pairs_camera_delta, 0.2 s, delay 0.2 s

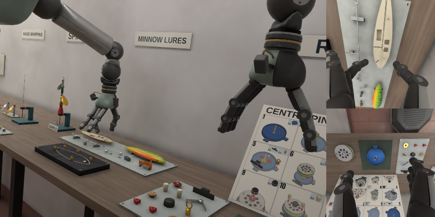R 188 43 509, -13 98 13, -82 -18 55, 126, tips 0 -75 145, 23 74 147, 0 74 147, -23 74 147. L -236 81 1131, -13 98 13, 59 -3 80, 58, tips 0 39 145, 23 -99 132, 0 -37 147, -23 -99 132. Base. Camera 324, 13 -98 -13

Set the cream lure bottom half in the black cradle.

R: position x=+0 y=+0 z=+0 rotation rx=+0.0 ry=+0.0 rz=-0.1 | L: position x=-20 y=-11 z=+16 grip=-1 thumb thumb_x=+0 thumb_y=+0 thumb_z=+0 index index_x=+0 index_y=-3 index_z=-4 middle middle_x=+0 middle_y=+0 middle_z=+0 ring ring_x=+0 ring_y=-3 ring_z=-4 | base forward=+0 left=+0 turn_left=+0.0
